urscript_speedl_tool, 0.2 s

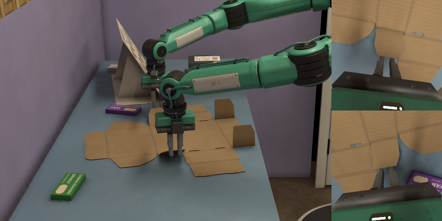R -54 680 1808, 1 100 -3, -99 0 -13, 15. L 4 681 1424, -1 100 3, 99 1 16, 15. Base. Camera 727, -1 36 93, 100 4 0

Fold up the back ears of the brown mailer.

speedl(in_tool([0.063, -0.005, -0.044, 0.00, 0.26, -0.01]), a=5) # right
rq_move(220) # right
speedl(in_tool([0.060, 0.001, -0.046, 0.00, 0.28, 0.02]), a=5) # left
rq_move(220) # left
set_base([0.000, 0.000, 0.00])
